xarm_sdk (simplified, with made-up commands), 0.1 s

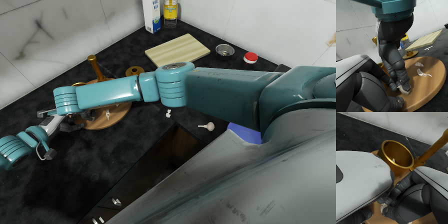R 553 3 36, -3 17 -98, 86 -50 -11, 2, tips 12 37 124, 20 51 124, 4 56 125. L 549 34 41, 8 -51 -85, -68 60 -43, 6, tips 15 -31 124, 15 -62 125, 6 -44 75. Base. Head -37 57. Camera 105 -42 583, 43 -32 -84, -60 -80 0
right.set_servo_cartesian([553.4, 2.5, 36.2, -173.5, -7.6, 58.7])
right.set_gripper_position(15)
right.move_thumb(12.3, 36.9, 123.9)
right.move_index(20.0, 51.3, 123.9)
right.move_middle(4.1, 55.9, 125.2)
left.set_servo_cartesian([549.3, 33.9, 41.4, -153.4, -17.4, -139.7])
left.set_gripper_position(56)
left.move_thumb(15.0, -31.4, 124.4)
left.move_index(15.5, -61.7, 125.0)
left.move_middle(6.5, -43.6, 74.6)
base.move(0.0, 0.0, 0.0)
head.move(-36.8, 57.2)

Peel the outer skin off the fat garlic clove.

right.set_servo_cartesian([554.4, 1.8, 31.1, -173.4, -7.5, 58.3])
right.set_gripper_position(0)
right.move_thumb(20.3, 60.9, 113.9)
right.move_index(19.7, 41.6, 119.5)
right.move_middle(4.1, 47.9, 122.2)
left.set_servo_cartesian([554.6, 36.1, 41.4, -153.4, -17.5, -139.8])
left.set_gripper_position(40)
left.move_thumb(14.8, -31.5, 124.3)
left.move_index(16.2, -58.2, 124.0)
left.move_middle(6.4, -43.5, 73.9)
base.move(0.1, 0.0, 0.0)
head.move(-36.9, 57.2)
